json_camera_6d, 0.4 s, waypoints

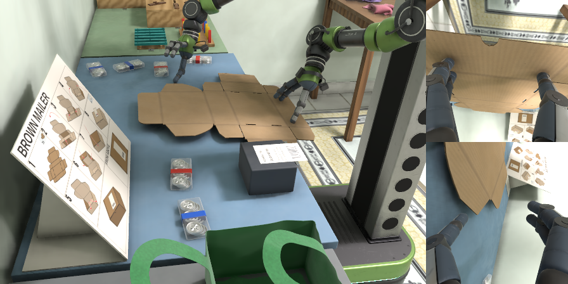R -136 -257 1387, -35 74 -57, -10 -64 -76, 95, tips 0 -57 146, 12 56 146, -12 56 146. L 238 -114 1312, -52 75 42, 16 57 -81, 126, tips 0 76 145, 12 -74 147, -12 -74 147. Base. Camera 1416, 2 -84 -54
{"right": {"position": [-0.136, -0.257, 1.387], "rotation": [0.930, 0.214, -0.297, -0.097, -0.637, -0.765], "gripper": 0.095, "thumb": [0.000, -0.057, 0.146], "index": [0.012, 0.056, 0.146], "middle": [-0.012, 0.056, 0.146]}, "left": {"position": [0.238, -0.114, 1.312], "rotation": [0.840, 0.349, 0.416, 0.164, 0.567, -0.807], "gripper": 0.126, "thumb": [0.000, 0.076, 0.145], "index": [0.012, -0.074, 0.147], "middle": [-0.012, -0.074, 0.147]}, "base": [0.000, 0.000, 0.000]}

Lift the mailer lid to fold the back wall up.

{"right": {"position": [-0.133, -0.232, 1.351], "rotation": [0.920, 0.226, -0.319, -0.109, -0.635, -0.765], "gripper": 0.095, "thumb": [0.000, -0.057, 0.145], "index": [0.012, 0.056, 0.147], "middle": [-0.012, 0.056, 0.147]}, "left": {"position": [0.238, -0.104, 1.319], "rotation": [0.841, 0.347, 0.416, 0.164, 0.569, -0.806], "gripper": 0.126, "thumb": [0.000, 0.075, 0.145], "index": [0.012, -0.074, 0.147], "middle": [-0.012, -0.074, 0.147]}, "base": [0.000, 0.000, 0.000]}
